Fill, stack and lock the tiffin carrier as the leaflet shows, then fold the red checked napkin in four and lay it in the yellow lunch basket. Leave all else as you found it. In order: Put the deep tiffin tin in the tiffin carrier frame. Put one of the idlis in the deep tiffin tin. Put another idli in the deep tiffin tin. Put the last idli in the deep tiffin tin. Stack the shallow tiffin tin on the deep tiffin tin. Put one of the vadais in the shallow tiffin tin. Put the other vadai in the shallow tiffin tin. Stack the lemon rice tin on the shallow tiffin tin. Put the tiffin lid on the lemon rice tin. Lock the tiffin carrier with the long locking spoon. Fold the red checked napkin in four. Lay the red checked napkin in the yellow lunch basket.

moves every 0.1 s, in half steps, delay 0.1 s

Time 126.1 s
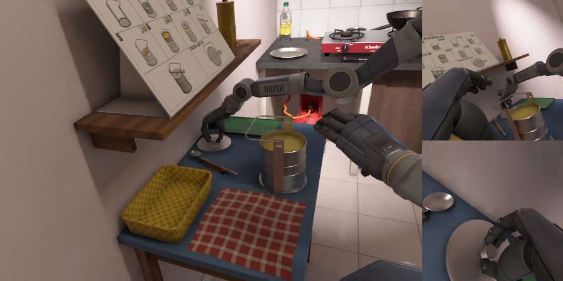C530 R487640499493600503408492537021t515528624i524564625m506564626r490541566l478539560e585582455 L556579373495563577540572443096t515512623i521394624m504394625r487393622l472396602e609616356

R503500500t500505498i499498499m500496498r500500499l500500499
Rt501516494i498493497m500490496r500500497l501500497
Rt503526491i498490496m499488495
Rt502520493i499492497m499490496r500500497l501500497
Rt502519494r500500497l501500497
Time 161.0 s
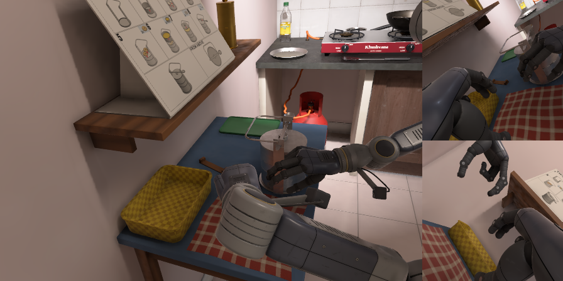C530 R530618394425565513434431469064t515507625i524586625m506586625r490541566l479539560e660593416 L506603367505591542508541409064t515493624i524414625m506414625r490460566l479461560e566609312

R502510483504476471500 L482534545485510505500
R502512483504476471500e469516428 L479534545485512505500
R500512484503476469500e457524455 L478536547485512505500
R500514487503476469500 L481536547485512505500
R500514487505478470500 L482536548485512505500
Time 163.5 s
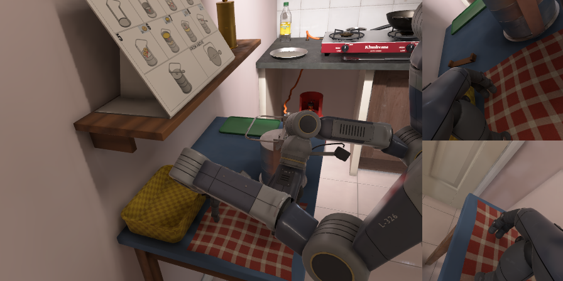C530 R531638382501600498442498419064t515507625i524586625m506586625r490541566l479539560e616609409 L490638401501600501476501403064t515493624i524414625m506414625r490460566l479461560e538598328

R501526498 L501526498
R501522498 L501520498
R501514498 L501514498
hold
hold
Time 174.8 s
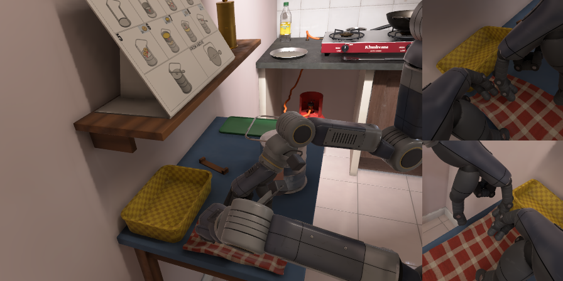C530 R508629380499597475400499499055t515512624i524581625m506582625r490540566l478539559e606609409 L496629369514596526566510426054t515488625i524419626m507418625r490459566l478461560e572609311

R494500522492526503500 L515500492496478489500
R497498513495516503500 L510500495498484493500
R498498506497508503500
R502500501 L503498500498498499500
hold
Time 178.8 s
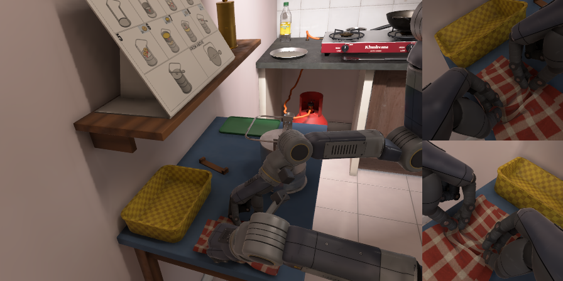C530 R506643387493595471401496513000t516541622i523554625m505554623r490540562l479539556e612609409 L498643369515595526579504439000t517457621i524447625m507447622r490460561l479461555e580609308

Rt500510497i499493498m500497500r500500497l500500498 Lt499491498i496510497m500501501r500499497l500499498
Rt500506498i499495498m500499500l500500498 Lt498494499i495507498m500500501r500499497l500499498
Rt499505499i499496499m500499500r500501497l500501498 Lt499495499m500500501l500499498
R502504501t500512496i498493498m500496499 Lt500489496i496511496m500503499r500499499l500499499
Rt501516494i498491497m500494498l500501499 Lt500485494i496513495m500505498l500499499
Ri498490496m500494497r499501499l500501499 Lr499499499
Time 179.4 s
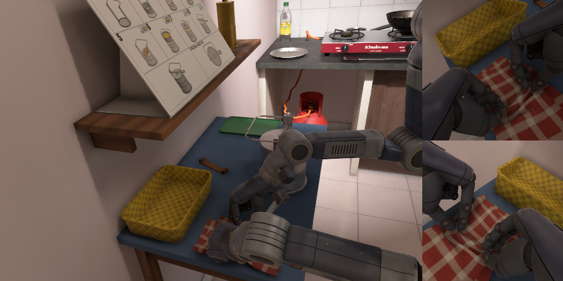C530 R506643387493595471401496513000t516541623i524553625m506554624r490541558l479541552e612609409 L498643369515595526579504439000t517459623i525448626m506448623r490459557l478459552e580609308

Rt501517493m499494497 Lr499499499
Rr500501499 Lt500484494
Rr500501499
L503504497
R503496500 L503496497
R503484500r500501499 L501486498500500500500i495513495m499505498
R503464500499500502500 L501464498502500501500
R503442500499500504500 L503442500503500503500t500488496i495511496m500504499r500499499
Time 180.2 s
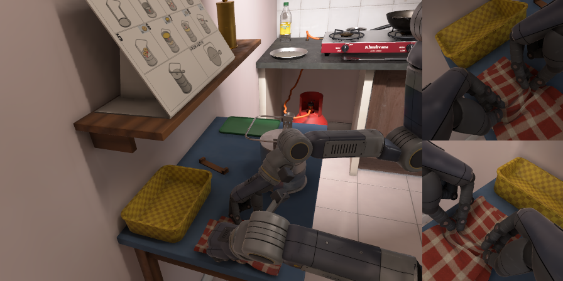C530 R506641387493595471401497513000t517541623i525553625m505552623r490543556l478542551e612609409 L498641368515595526579504439000t517458623i526448626m506448623r490458556l478459551e580609308

R504430501501500508500 L503430500505500507500t499494498i496508497m501501500
R506424500502500513500 L503426500506500508500
R506426500501500514500 L503426497508500509500
R506432500503500515500 L503432497509500513500
R503450500502500513500 L504448498509500511500
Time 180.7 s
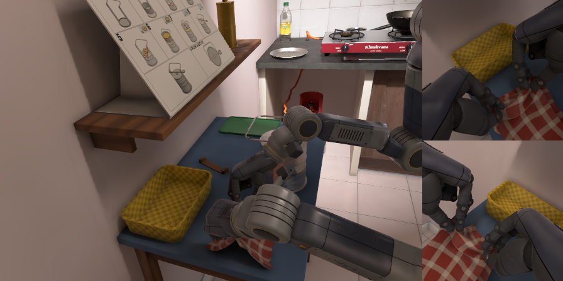C530 R506623387485594471402488513000t517541623i525553625m505552623r490543556l478542551e611609409 L498623368509595531579512440000t516460624i525450626m506448624r490457556l478458551e579609309

R503468500501500508500 L504466498505500507500t500490497i497508497m499502499
R502482501 L501484498503500503500t500491497
R502494501502500501500 Lt500492497
hold
hold
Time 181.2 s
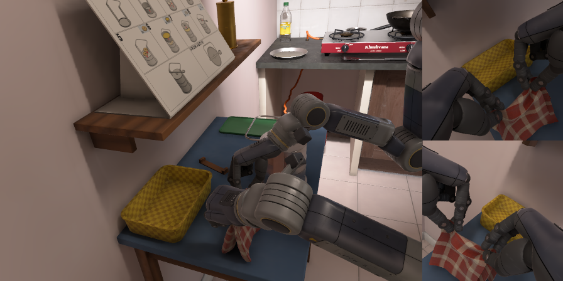C530 R506615387478594472403481513000t517541623i525553625m505552623r490543556l478542551e611609409 L499615368504594535578519441000t515460624i524450626m506448624r490457556l478458551e579609309

L503498500
hold
hold
hold
hold
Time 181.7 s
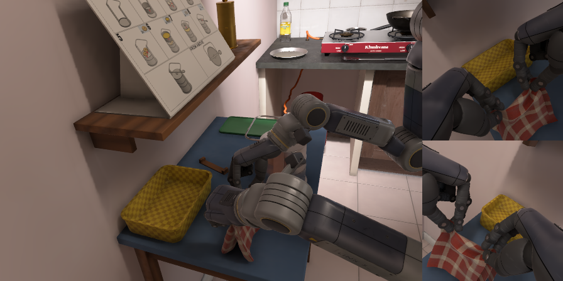C530 R506615387478594473403481513000t517541623i525553625m505552623r490543556l478542551e612609409 L499615369504594535578519441000t515461624i524450626m505449624r490457556l478458551e579609309

hold
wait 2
R493500508502502501500 L493500508502502501500
R481502518504504501500 L483502517505506504500
R463502537510508501500 L466504534508512507500
R448504551513512500500 L449506546509514508500t501490497
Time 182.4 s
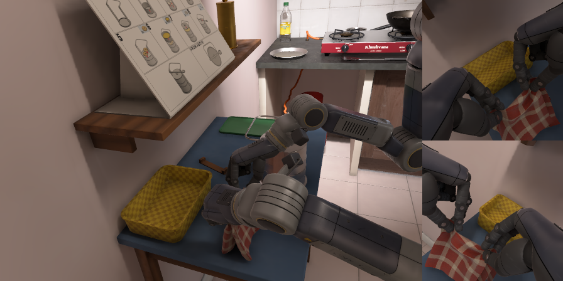C530 R504616389477594474403481514000t517541623i525553625m505552623r490543556l478542551e610609409 L497616370504593537577521439000t515461624i524450626m505449624r490457556l478458551e577609309

R438506560514516502500 L439506555512518510500t501488496i497509497m500503499
R434504564516518503500 L435506560515520510500t501486495i497510496m500504498
R434502567519518503500 L436504561515518510500t502484494i496511495
R435504566519516503500 L436504561514518512500t502483493i496513495m500506497
R435514557520516501500 L436510556511518512500t502482493
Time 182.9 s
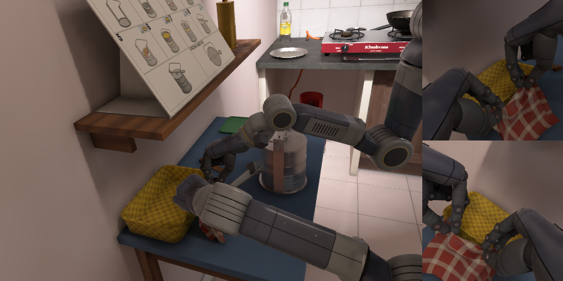C530 R487617405474596491406477524000t517541623i525553625m505552623r490543556l478542551e596607410 L481617386503589546564534431000t516459624i525448626m506448624r490457556l478458551e561608315

R437528546521514500500 L437520546508516512500i495514494
R441540531523512501500 L440532533504514511500
R446546522526512501500 L443540523499512510500m499507497
R454542516527512505500 L449540516498514509500
R463536513531512511500m500494497 L453536515498516506500i494515494
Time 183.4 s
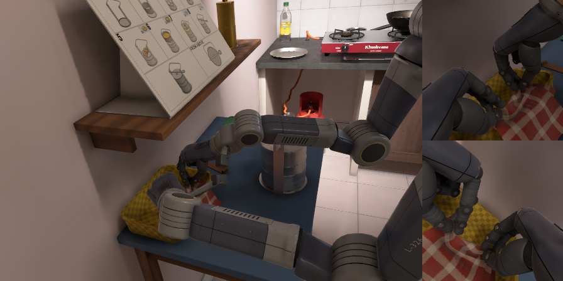C530 R470625417474596513409472530000t517541623i525552625m505553624r490543556l478542551e583603411 L464625399502586550549543424000t516458623i526448626m506448624r490457556l478458551e543602321

R472530511531510516500 L459530514492508506500
R477526509528508519500 L463526515485498511500
R474526509522506517500 L467524514486496517500m500507496
R468528512519504511500 L468524512490496518500
R466530515517504504500 L468524512494496519500
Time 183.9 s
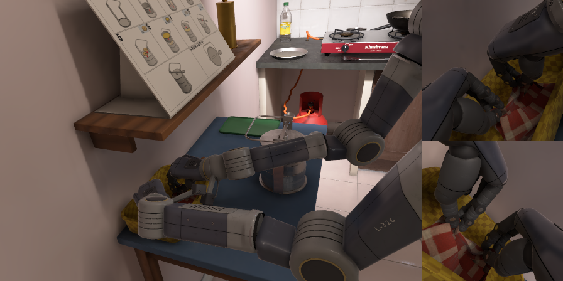C530 R460633420465585538416453528000t517541623i525552625m506553624r490543556l478542551e579600409 L452634403498590543541540418000t516458623i524447627m505448624r490457556l478458551e531594327

R466528515514502499500 L468524512497498519500
R473522513511498499500 L474520509497500516500
R482518511508496499500 L480514504497500513500
R494510510503496500500 L490508502
L498502499
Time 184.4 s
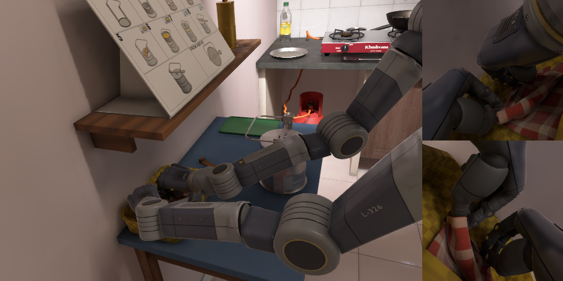C530 R451640423463580548417449522000t517541623i525552625m506553624r490543556l478542551e568594409 L444640407484590540537543417000t516458623i524447627m506448624r490457556l478458551e527589331

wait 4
R505502504
hold
Rt500515494m500495497 Lt501484493
Rt500507497i498498499m500501499r500499502l500500501 Lt501493497i498507497m500500499r500501502l500500501
Rt499492500i500509500m501510500r500498506l501499503 Lt500508500i500493499m501490500r500501504l501502506
Rt498483501i500515500m501515501r500496507l501498507 Lt499517501i500485499m501483501r500502509l500501505
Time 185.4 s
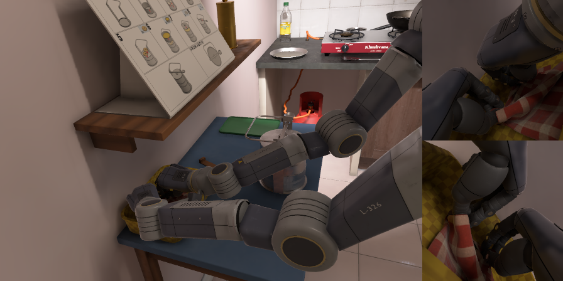C530 R451640423463580547417449521000t517542623i525553625m506553624r490543556l478542551e568594409 L443640407484590540536543417000t516458623i524447627m506448624r490457556l478458551e527588332

Rt499482502i499516500m501514501r500498507l500499504 Lt499519501i500482500m501484501r500501505l500501504
Ri499509500m500508501 Li499489500m500492501
Rt500490501r500501503l500500502 Lt500510501r500500502l501500502
Rt500491501 Lt500508501
Rt500491501 Lr500500502
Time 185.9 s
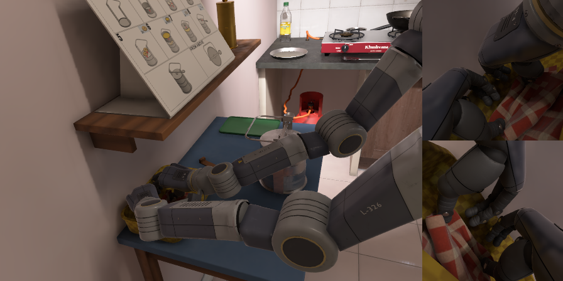C530 R451640424463580548417449521026t515529623i523569625m506569625r490540565l478540557e568594409 L443640407483590539536543417028t515473623i523430626m506431625r490459563l478460557e526588331

Rt501491501 Lt499507501l500500501
Rt501491501l500499501 Lr500501501
Rt501490502 Lt499507501l500501501
R504502498 L504500498t499507501
R503492500t501490502 L503490500t499508501
R503482500 L503478500
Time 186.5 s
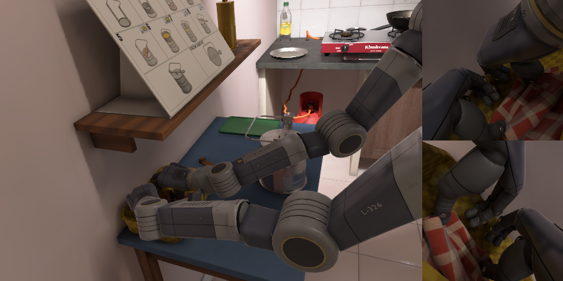C530 R451639424463580548417449521030t515524624i523569625m506570625r490540566l478539560e568594409 L443639407483590539536543417031t515476624i523430626m506431625r490460566l478461559e527588331

R506468500t501494501 L504464498t500504501
R511454496t500499500 L510454495500500497500t501496500
R523440491497500497500t500505499 L523442491498500493500t501494500
R541434486491496495500t499507499 L540434484499500489500
R565438477487488497500 L563436473503500487500
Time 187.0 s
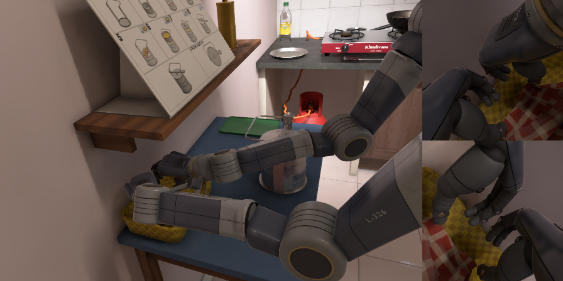C530 R454628423464581546416451522035t516520625i523569625m506570625r490540566l478539560e572597409 L447628405487591539538541417032t515478625i523430626m506431625r490460566l478461559e529591329

R586446471481484497500 L583446466506500487500
R596450469477482496500 L594456462508498488500
R597456467474484493500t500501500 L598460460508496491500
R597462465478492492500 L596466459508496494500
R595468463481498491500 L593470459507496492500
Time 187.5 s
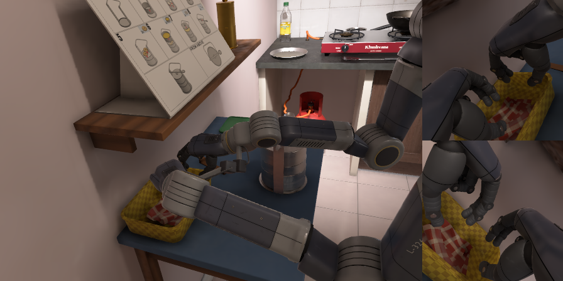C530 R478614414463590523411458519031t515524624i523569625m506570625r490540566l478539560e592606410 L470615395494590544544542420031t515476625i523430626m506431625r490460566l478461559e545603320

R588472462484502491500 L590472464505494491500
R577474469488502492500 L580474469504494493500
R557480477491502495500 L558482476504498495500
R535488488494502498500 L534490485503500497500
R515496495497502497500 L515496495
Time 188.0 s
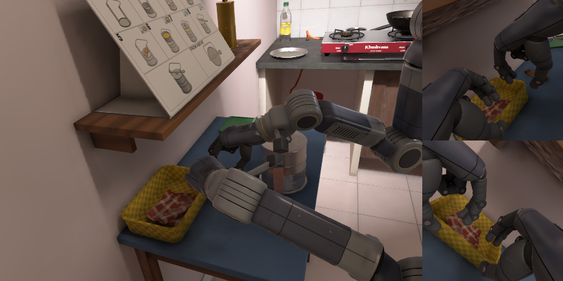C530 R498608405468594513409465524031t515524624i523569625m506570625r490540566l478539560e604608409 L490608387497588548550543424031t515476625i523430626m506431625r490460566l478461559e564608313

hold
hold
hold
hold
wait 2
L500496500
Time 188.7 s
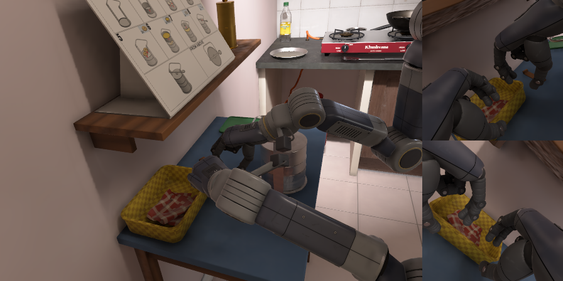C530 R499608405469594512409467525031t515524624i523569625m506570625r490540566l478539560e604609409 L491608387498588548550542424031t515476625i523430626m506431625r490460566l478461559e566609313

hold
hold
R503498500 L503500500
R507494498 L495504503498498499500
R514490499497498500500 L484510510496494499500
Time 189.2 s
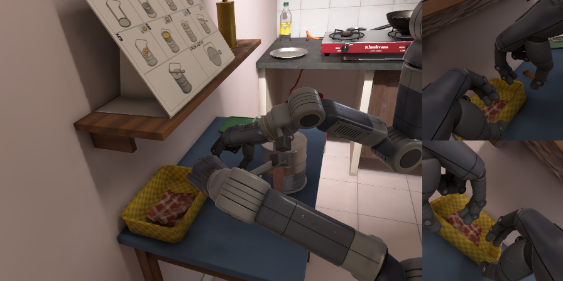C530 R499608405469594512409467525031t515524624i523569625m506570625r490540566l478539560e604608409 L491608387498588548550542424031t515476625i523430626m506431625r490460566l478461559e565609313

R524482500495498503500 L466518521492490501500
R534476500492500503500 L453524530487488502500
R543468500492500503500 L444528534485486503500
R551464499490498502500 L439532534485484503500
R552462498489498504500 L437532536485482503500
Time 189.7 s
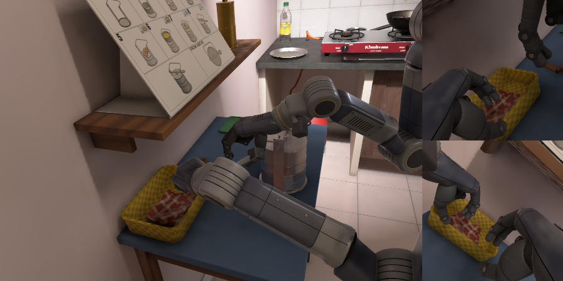C530 R507601404466594506410466526030t515524624i523569625m506570625r490540566l478539560e609609409 L478615393493592537558534426031t515476625i523430626m506431625r490460566l478461559e557607316

R551462499489500504500 L440532536485482503500
R545466500490500502500 L441530534485484503500
R538472499493498502500 L445528529486486504500
R527480499496498502500 L459520523490488502500
R517488499 L477512514493492502500
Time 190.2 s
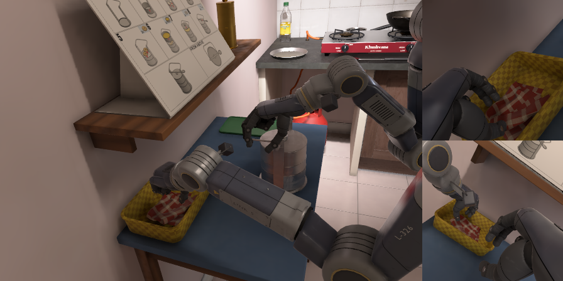C530 R519592404464593498410466528030t515524624i523569625m506570625r490540566l478539560e615609409 L462623402487597523568525431031t515476625i523430626m506431625r490460566l478461559e545602325

R510494498 L490504505
R505498497500500500500
L501498498
hold
R500498500 Lt508509500i498491500m498491500r500504503
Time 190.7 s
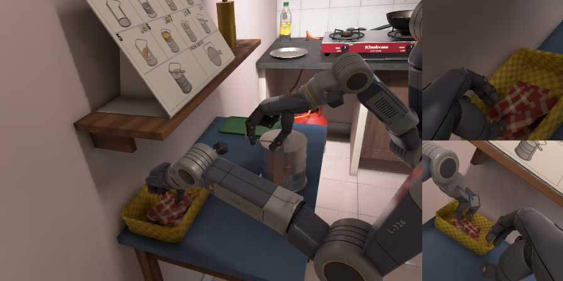C530 R520591404463593497410466528030t515524624i523569625m506570625r490540566l478539560e616609409 L459624403486597521569524432031t515476625i523430626m506431625r490460566l478461559e542600327

Lt516525499i498487500m498487500r500500508
Lt515530499m498488500r499498510
Lt514529496r499497510
Lt515523492r499496510
Lt517518489r499495510
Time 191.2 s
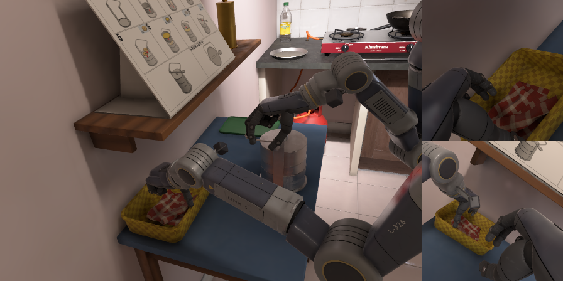C530 R520591404464593497410466528030t515524624i523569625m506570625r490540566l478539560e616609409 L459624403486597521569524432079t535511623i521418626m504417625r489460578l478461559e542600327

Lt517511490r499494510
Lt514506493r500493510
Lt511502495r500492509
Lt513500494r500491509
Lt515500492r500490508
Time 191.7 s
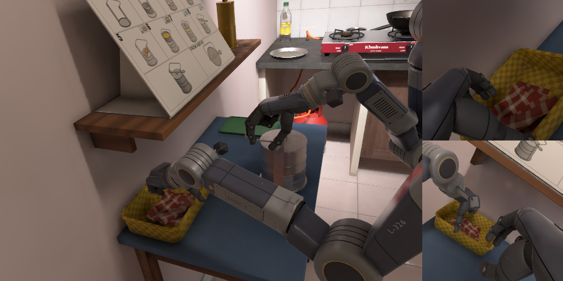C530 R520591404463593497410466528030t515524624i523569625m506570625r490540566l478539560e616609409 L459624403486597521569524432092t559524611i521417626m504417625r488449594l478461559e542600327

Lt514499493r500489508
Lt513498493r500491507
Lt515497490r500494506
L500504500498500499500t516498487r500496505
L500510500498500496500t514498487r500496505
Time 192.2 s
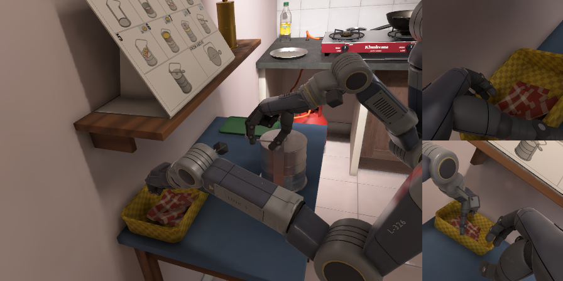C530 R520591404463593497410466528030t515524624i523569625m506570625r490540566l478539560e616609409 L459625403486597520569524432087t583519598i521417626m504417625r488435607l478461559e542600327

L502514501498500496500t512497489r500496504
L500516503497500495500t511496489r500496504
L500516503497500495500t511496488r500496504
L500518503497500495500t511495486r499496504
L500518503495500496500t510495485r499496504
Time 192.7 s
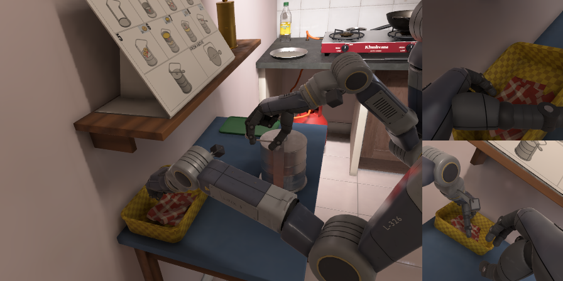C530 R520591404463593497410466528030t515524624i523569625m506570625r490540566l478539560e616609409 L459629404491598518570519431079t604511580i521417626m504417625r488429614l478461559e541599328

L500516503495500496500t510495483r500495503
L500514503497500495500t508494484r500495503
L499510502t507494485r500495503
L500506500t506495484r500495503
Lt505494486r500495503
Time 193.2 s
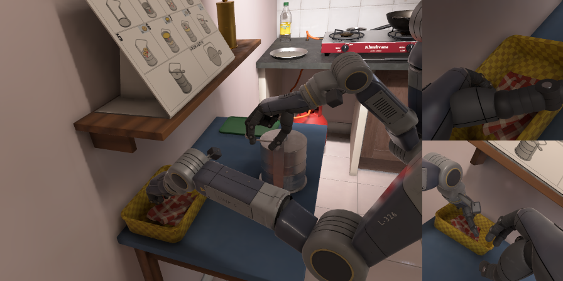C530 R520591404463593497410466528030t515524624i523569625m506570625r490540566l478539560e616609409 L459633405495599515571514431069t618501555i521417626m504417625r488421619l479461559e539598330

Lt504493483
hold
hold
L505508497500500497500
L507518495498500496500
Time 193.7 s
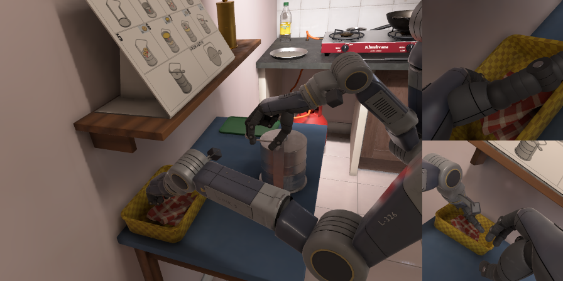C530 R520591404463593497410466528030t515524624i523569625m506570625r490540566l478539560e616609409 L459634405495599515571514431060t623493536i521417626m504417625r488416622l478461559e539598330

L508526494500500494500
L509526492500500494500
L513520488500500494500
L519508484498498496500
L522502484497496495500
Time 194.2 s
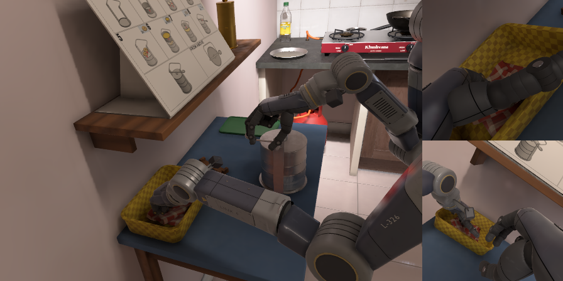C530 R520591404464593497410466528030t515524624i523569625m506570625r490540566l478539560e616609409 L462640402500599514572510431060t623493536i521417626m504417625r488416622l478461559e540598329

L523500486495496496500
L523498486495496496500
L523498486495494496500
L522496487497494497500
L523496486498494496500
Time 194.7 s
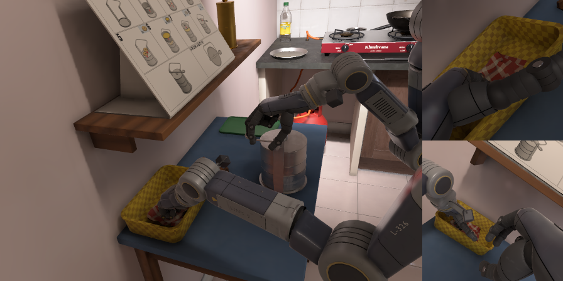C530 R520591404464593497410466528030t515524624i523569625m506570625r490540566l478539560e616609409 L467640398503599511575505434060t623493536i521417626m504417625r488416622l478461559e544601327

L523496486498492496500
L523496486495492496500
L520488489497494497500
L516480490500496500500
L510468495502498504500
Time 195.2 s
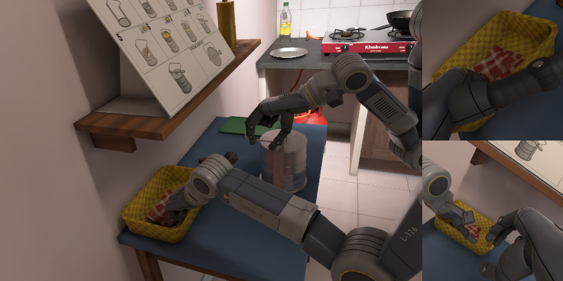C530 R520591404464593497410466528030t515524624i523569625m506570625r490540566l478539560e616609409 L473638395505599509579501439060t623493536i521417626m504417625r488416622l478461559e548603325

L504458498505500507500
L501450498508504515500
L498448496513508522500
L498458496511506520500
L498472496507504514500
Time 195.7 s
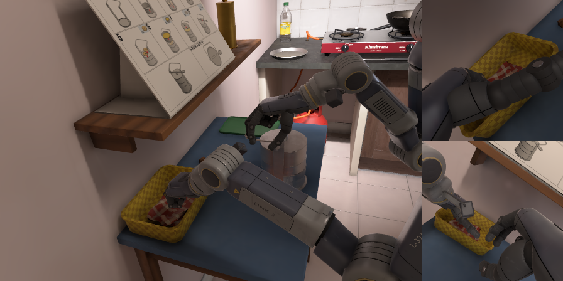C530 R520591404463593497410466528030t515524624i523569625m506570625r490540566l478539560e616609409 L473626394493598516576516437060t623493536i521417626m504417625r488416622l478461559e552605322

L501484498503502508500
hold
hold
hold
L496504510498500499500
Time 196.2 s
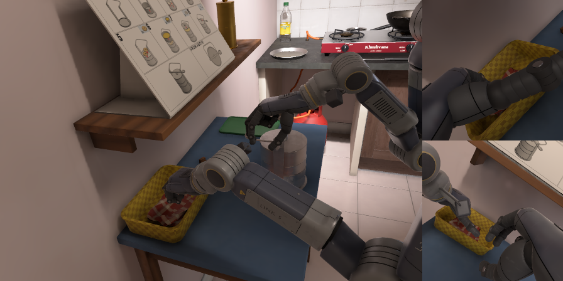C530 R520591404464593497410466528030t515524624i523569625m506570625r490540566l478539560e616609409 L473624394488598519575521437060t623493536i521417626m504417625r488416622l478461559e554606321

L493508523
L489514541497498497500
L485520554493494496500
L485522561493494496500
L483522562494496498500
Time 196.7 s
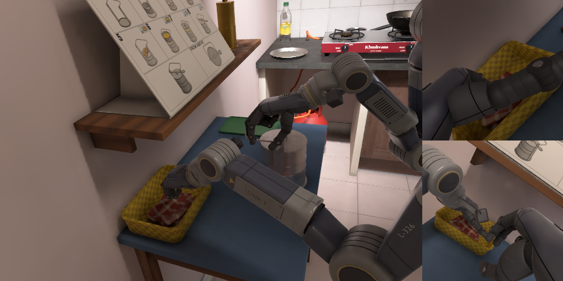C530 R520591404463593497410466528030t515524624i523569625m506570625r490540566l478539560e616609409 L470628404491599514577516438060t623493536i521417626m504417625r488416622l478461559e548603326

L484524558494496498500
L487526549493494496500
L493532536494496498500
L499536523494498498500
L502532510496498499500
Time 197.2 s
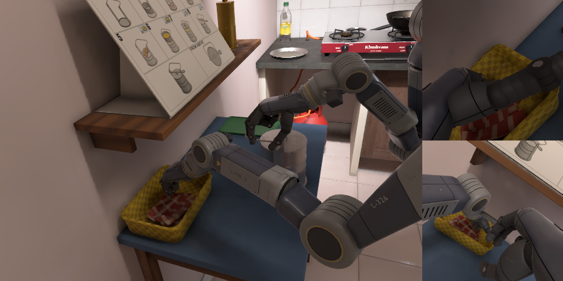C530 R520591404463593497410466528030t515524624i523569625m506570625r490540566l478539560e616609409 L466636417494600507579510440060t623493536i521417626m504417625r488416622l478461559e540596337

L502522504498498499500
L501518498
L500514497
L501508498500500500500
hold
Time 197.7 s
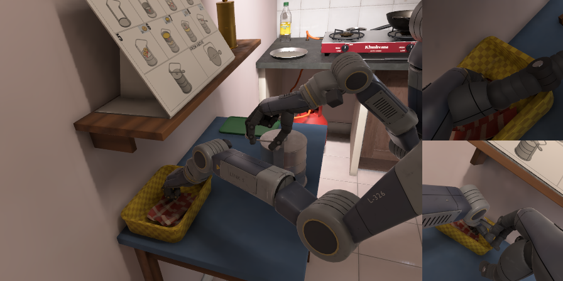C530 R520591404463593497410466528030t515524624i523569625m506570625r490540566l478539560e616609409 L466642418495600506580508441060t623493536i521417626m504417625r488416622l478461559e539594339

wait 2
L501500498
L498502499
L493502502
L488502505
R501500498 L485502505
L485502505500500500500
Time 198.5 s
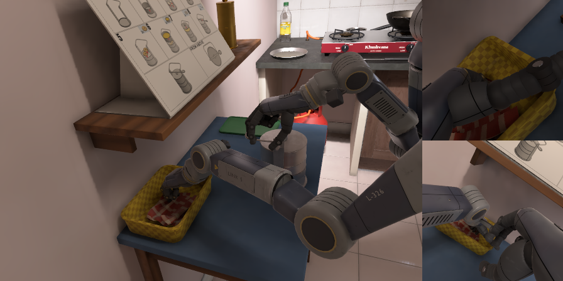C530 R520591404463593497410466528030t515524624i523569625m506570625r490540566l478539560e616609409 L464642419495600506580508441060t623493536i521417626m504418625r488416622l478461559e538593340

L482502506
L483502507502500501500
L485502505
L489502504
L494500500
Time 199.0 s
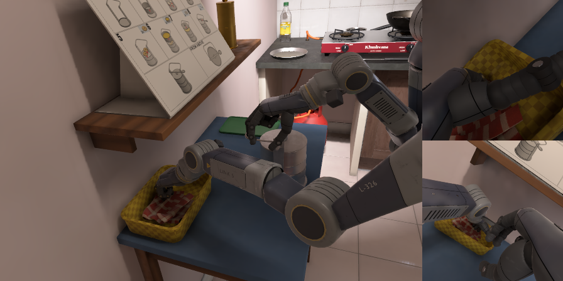C530 R520591404463593497410466528030t515524624i523569625m506570625r490540566l478539560e616609409 L460642421494600507580509441060t623493536i521417626m504419625r488416622l478461559e535590343

hold
hold
hold
L501490498
L503478497502500501500
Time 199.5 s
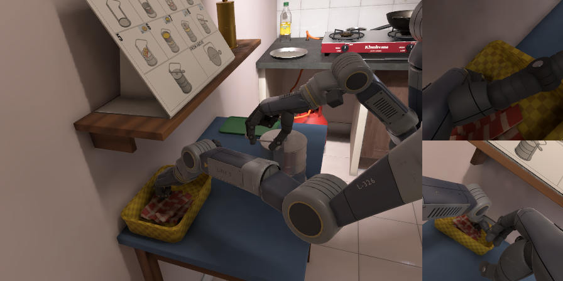C530 R520591404463593497410466528030t515524624i523569625m506570625r490540566l478539560e616609409 L459642421494600507580509441060t623493536i521417626m504418625r488416622l478461559e534589343

L501462496503500503500
L502456491502500504500
L492464472502498504500
L481482452502498504500
L473492437500498503500
